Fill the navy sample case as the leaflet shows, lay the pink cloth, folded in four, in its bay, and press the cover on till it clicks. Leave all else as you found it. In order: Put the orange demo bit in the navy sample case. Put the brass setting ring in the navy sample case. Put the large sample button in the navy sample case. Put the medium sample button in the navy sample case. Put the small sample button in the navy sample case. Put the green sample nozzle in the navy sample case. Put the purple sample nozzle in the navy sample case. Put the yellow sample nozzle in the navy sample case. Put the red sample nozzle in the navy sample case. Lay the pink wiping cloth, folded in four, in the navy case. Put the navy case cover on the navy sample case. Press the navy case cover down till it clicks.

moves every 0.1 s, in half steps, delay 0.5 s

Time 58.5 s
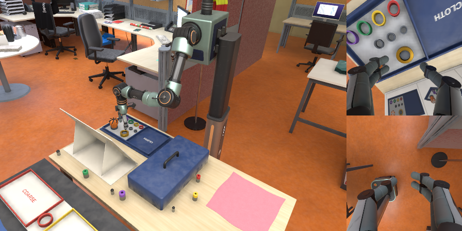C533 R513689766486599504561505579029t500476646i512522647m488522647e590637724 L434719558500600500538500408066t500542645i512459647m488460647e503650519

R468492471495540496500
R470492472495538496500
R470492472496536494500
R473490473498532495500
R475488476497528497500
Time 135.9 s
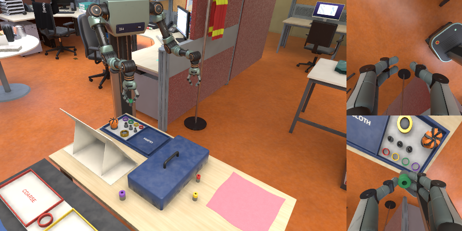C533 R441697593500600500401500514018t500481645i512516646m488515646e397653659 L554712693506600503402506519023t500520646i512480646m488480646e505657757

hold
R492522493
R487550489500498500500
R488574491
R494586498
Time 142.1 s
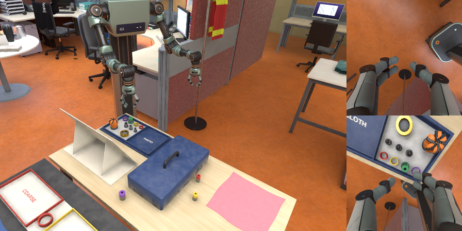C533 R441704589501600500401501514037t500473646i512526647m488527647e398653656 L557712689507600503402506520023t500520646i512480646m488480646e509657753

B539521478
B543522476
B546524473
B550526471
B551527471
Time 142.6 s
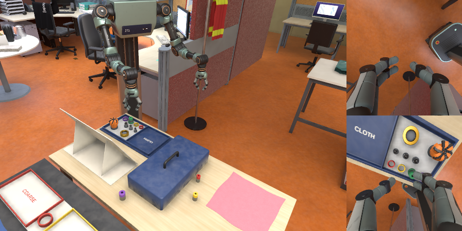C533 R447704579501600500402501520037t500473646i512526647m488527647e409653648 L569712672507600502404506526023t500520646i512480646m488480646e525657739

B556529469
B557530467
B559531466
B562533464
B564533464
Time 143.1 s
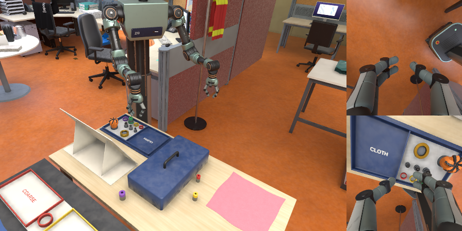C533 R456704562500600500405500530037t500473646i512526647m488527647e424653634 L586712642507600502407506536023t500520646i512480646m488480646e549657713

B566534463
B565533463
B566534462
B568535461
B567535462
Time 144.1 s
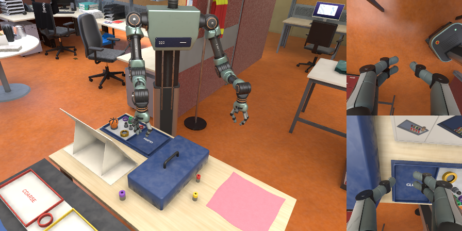C533 R469704515500600500415500553037t500473646i512526647m488527647e455653596 L616712559507600500419506558023t500520646i512480646m488480646e595657642

B564533464
B562532465
B560531466
B557530467
B553528469
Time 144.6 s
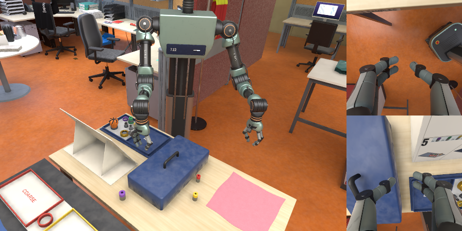C533 R471704485500600500425500566037t500473646i512526647m488527647e471653565 L623712506507600499429506570023t500520646i512480646m488480646e617657586

R495496507500500500500 B553527470
B550526472
B546525474
B543523475
R501498503 B539521477
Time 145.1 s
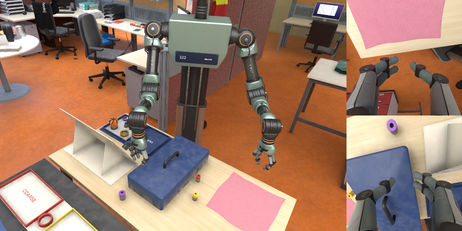C533 R469705461500600500434500575037t500473646i512526647m488527647e479653540 L622712462507600498438506578023t500520646i512480646m488480646e627657543

B535519480
B531517482
B528515484
B523512486
B519510489
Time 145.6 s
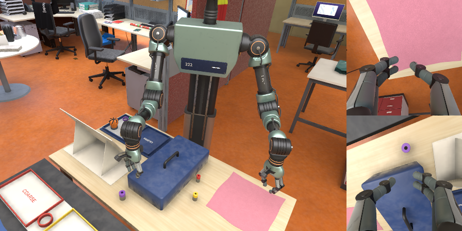C533 R466704442500600500441500581037t500473646i512526647m488527647e483653520 L618712429507600498446505584023t500520646i512480646m488480646e630657509

B515508491
B511506494
B506504497
hold
hold
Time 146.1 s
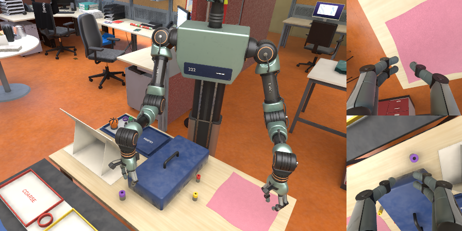C533 R463704432500600500446500584037t500473646i512526647m488527647e485653509 L614712410506600497451506587023t500520646i512480646m488480646e631657490

hold
hold
hold
hold
hold
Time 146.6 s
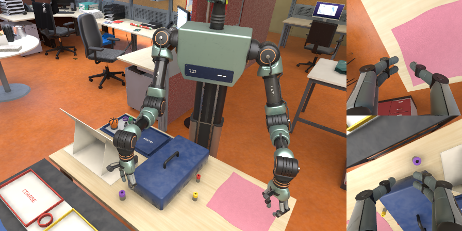C533 R462704430500600500447500585037t500473646i512526647m488527647e485653506 L614712407506600497452506588023t500520646i512480646m488480646e631657486

hold
hold
hold
R477498517500494500500t500498500i500502500m500501500
R455502531500488500500
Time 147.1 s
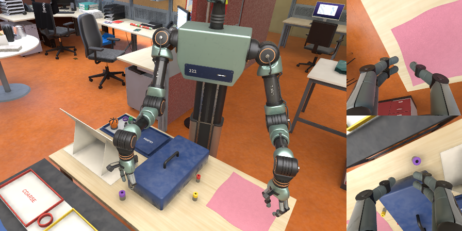C533 R462704430500600500447500585037t500473646i512526647m488527647e485653506 L613712406506600497452506587023t500520646i512480646m488480646e631657485

R446526538500486500500
R452552532500488500500
R471574521
R491582507
R499574502
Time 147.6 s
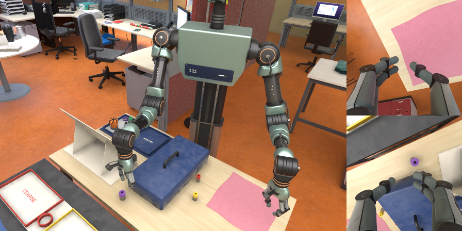C533 R458705433500600500443500582039t500472646i512528647m488527647e482654509 L614712407506600497452506588023t500520646i512480646m488480646e631657485

R502564501
R501550503
R501534503
R499516502
R499504502
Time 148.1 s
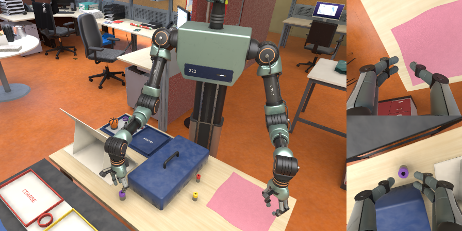C533 R451723437500600501439500579040t500471646i512528647m488527647e478654511 L613712407506600497452506587023t500520646i512480646m488480646e631657485

hold
hold
hold
R501498503498500499500t500506500i500494500m500494500
R504498501
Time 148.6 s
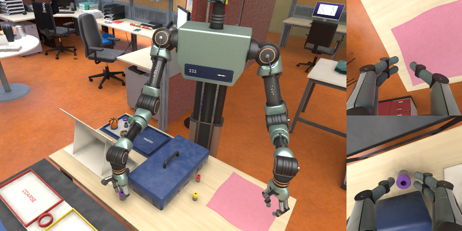C533 R451732437500600500439500579040t500471646i512528647m488527647e478653510 L613712407506600497452506588023t500520646i512480646m488480646e631657485

hold
Rt500506500i500494500m500494500
Rt500506500i500494500m500494500
Rt500506500i500494500m500494500
Rt500502499i500499499m500499499
Rt500506497i500496498m500495498
Rt500511496i500492497m500492497
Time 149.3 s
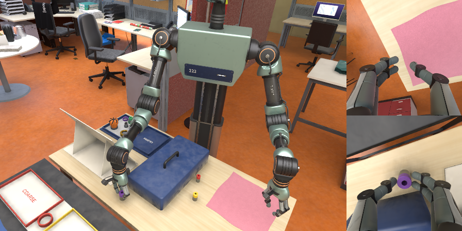C533 R452732437500600500439501579029t500477646i512523647m488522647e478653510 L613712407506600497452506587023t500520646i512480646m488480646e631657485

Rt500514494i500489496m500489496
Rt500514495i500490497
Rt500513495
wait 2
R499476502
R501452503498498499500
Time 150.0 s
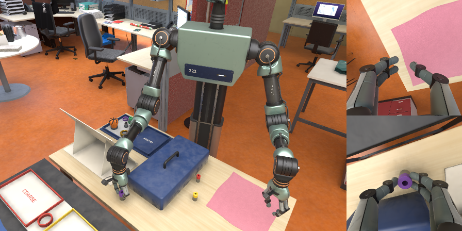C533 R452732437500600500439500579021t500481645i512519646m488519647e478653510 L613712407506600497452506587023t500520646i512480646m488480646e631657485

R506440500487494500500
R515436499475490499500
R527432501460486498500
R538428505451480499500
R548420513451478499500
R553410519451478499500
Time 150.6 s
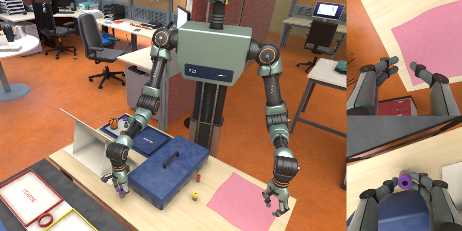C533 R452724436500600496437503578021t500481645i512519646m488519647e479655514 L613712407506600497452506588023t500520646i512480646m488480646e631657485

R553412530458478500500
R552420544466476500500
R537454569486472503500
R522490593502468507500
R513514605512466507500
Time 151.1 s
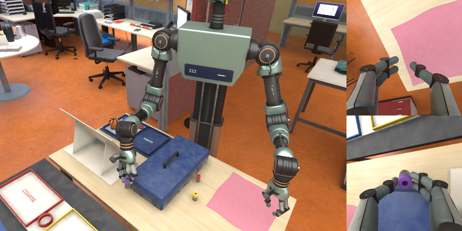C533 R463704437504590457425532559021t500481645i512519646m488519647e483663538 L614712407506600497452506587023t500520646i512480646m488480646e631657485

R510522608519466507500
R509522605521466507500
R510518603523466508500
R507516605523464508500
R497518603523462508500
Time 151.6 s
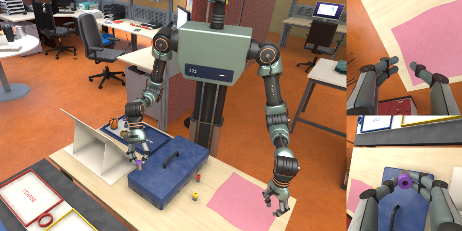C533 R472695456514586450412534533021t500481645i512519646m488519647e479661562 L614712407506600497452506587023t500520646i512480646m488480646e631657485

R474526597521460514500
R448532585520458520500
R430532570518462521500
R424528558515466522500
R427522548514468520500
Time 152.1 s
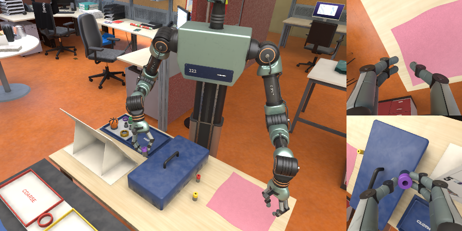C533 R474701484520594474403523508021t500481645i512519646m488519647e467651579 L614712407506600497452506587023t500520646i512480646m488480646e631657485

R438516542513472517500
R450510533510478514500
R464504523507484511500
R480500514
R495498507501498503500
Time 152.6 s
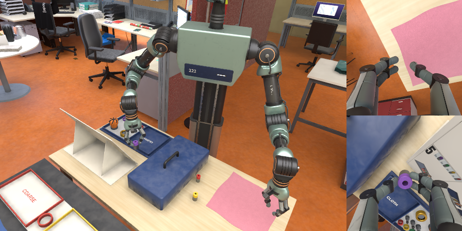C533 R459709502508599492402507479021t500481645i512519646m488519647e454641585 L613712407507600497452506587023t500520646i512480646m488480646e631657485

hold
hold
hold
hold
R502498501
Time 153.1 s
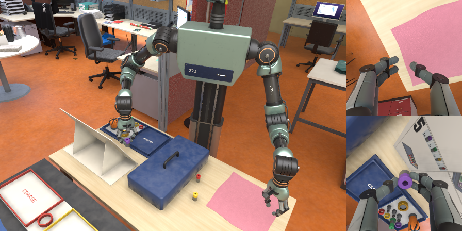C533 R448711508500600500406500465021t500481645i512519646m488519647e447634586 L613712407507600497452506587023t500520646i512480646m488480646e631657485

hold
R504498501
hold
R502496501
hold
B498498497
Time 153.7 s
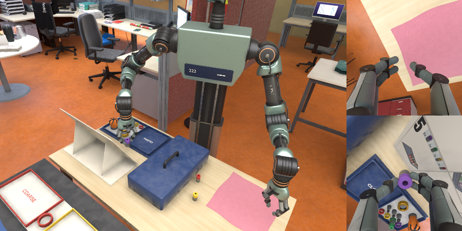C533 R448711508500600500406500465021t500481645i512519646m488519647e447635586 L613712407507600497452506587023t500520646i512480646m488480646e631657485

B490491487
B479482474
B469473462
B461467452
B455462444
R498498506498500499500 B452460441
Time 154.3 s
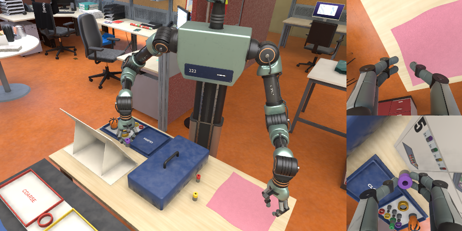C533 R448711509499600500406500466021t500481645i512519646m488519647e447635589 L612712407506600497453506588023t500520646i512480646m488480646e629657486

B452461441
B456465446
B463470453
B471475462
R504496495 B481483475
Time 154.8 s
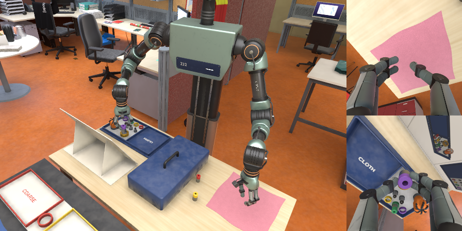C533 R434711552500600500402500482021t500481645i512519646m488519647e447634635 L579712424506600496468506595023t500520646i512480646m488480646e608657500

B492493489
hold
hold
hold
hold
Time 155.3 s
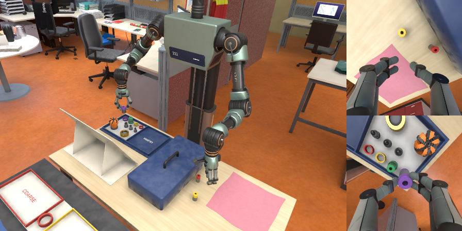C533 R429711599500600499400500499021t500481645i512519646m488519647e455635673 L549711447505600494485506599023t500520646i512480646m488480646e592657514

hold
hold
hold
hold
hold
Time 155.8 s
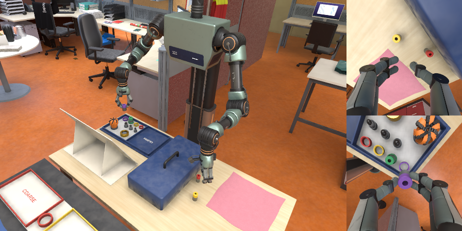C533 R429711599500600500400500500021t500481645i512519646m488519647e455635673 L548712446505600495486505599023t500520646i512480646m488480646e592657514

R503520499
R504544501
R504552501
R502548501
R502540501
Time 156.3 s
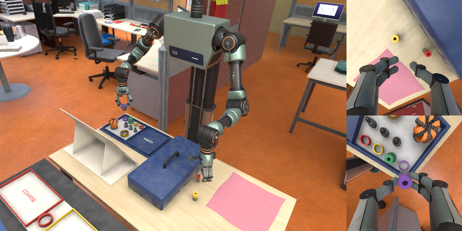C533 R429711601500600500400500500021t500481645i512519646m488519647e455635674 L547712448505600495486506599023t500520646i512480646m488480646e591657515

R503530499500498500500
R502516501
hold
hold
hold
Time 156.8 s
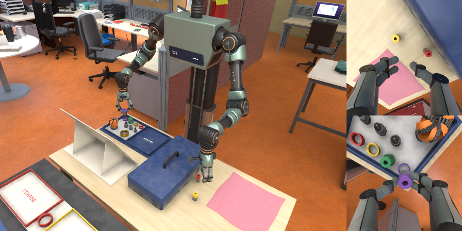C533 R429723600500600500400500500021t500481645i512519646m488519647e465645668 L548712448505600495486506599023t500520646i512480646m488480646e592657515

hold
Rt500512496m500488496
hold
hold
R503498499
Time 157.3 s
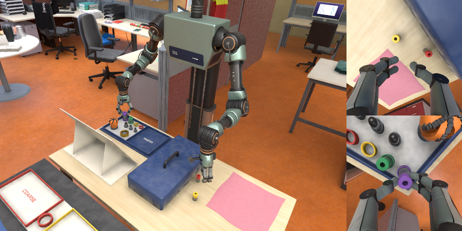C533 R429726600500600500400500499021t500481645i512519646m488519647e467646667 L548712447505600495486506599023t500520646i512480646m488480646e592657515

R504498495
R504502495
R503504497
R503506499
R502508501
R501508503
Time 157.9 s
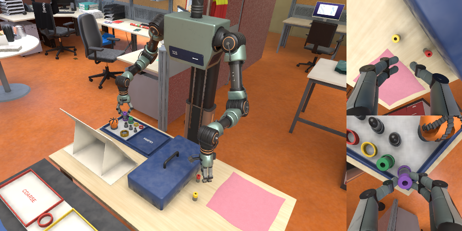C533 R429726600500600500400500499021t500480645i512518646m488518646e467647666 L548712448505600495486506599023t500520646i512480646m488480646e592657515

R499506502
R500508500
R502508501
hold
R502500501
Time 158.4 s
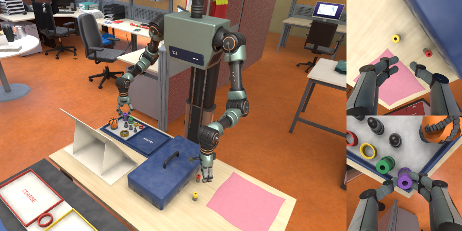C533 R430729599500600500400500499021t500480645i512518646m488518646e469648665 L548712447505600495486506599023t500520646i512480646m488480646e592657515

hold
hold
R502500501t500509497i500493498m500492497
Rt500503499i500498499m500497499
Rt500499500i500501500m500501500
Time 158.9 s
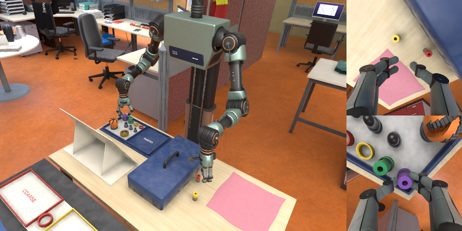C533 R429730599500600500400500499021t500480645i512518646m488518646e470649664 L548712447505600495486506599023t500520646i512480646m488480646e592657515

Rt500498500i500502500m500502500
Rt500497500i500503500m500503500
Rt500496500i500504500m500504500
Rt500493500i500507500m500508500
R501498503m500506500
hold
Ri500502500
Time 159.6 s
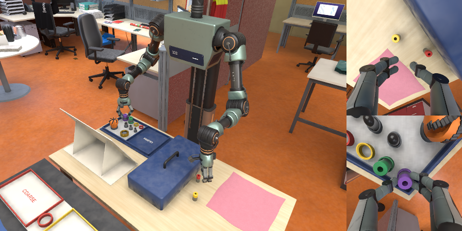C533 R430731599500600500400500499026t500478645i512521646m488521647e470649664 L548712447505600495486506599023t500520646i512480646m488480646e592657515

hold
hold
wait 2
R499498502
hold
hold
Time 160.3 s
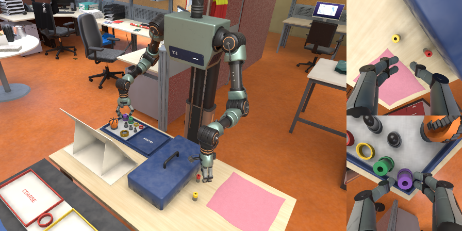C533 R430731599500600500400500499040t500471646i512528647m488528647e470649664 L548712447505600495486506599023t500520646i512480646m488480646e592657515

R501500503
hold
R501496503 L500500500t500505499i500496500m500496500
R502476501 L487506489501500503500i500495500m500495500
R502456501 L471512475505500504500t500505500
R502444501 L463514466504502506500
R500442500 L465514468504502506500
R501442503 L472512473505500504500
R501444503 L480508480503500503500
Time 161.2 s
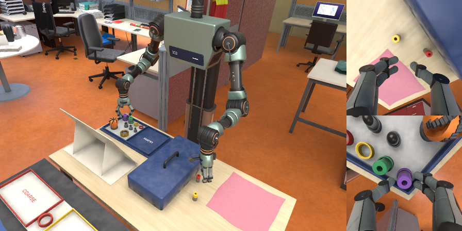C533 R429729599500600500400500499040t500471646i512528647m488528647e469648665 L547713447504600495486505599029t500524645i512478646m488477646e590657514

R503454503 L490504492
R503464503 L498500499
R502480501
R502490501
hold
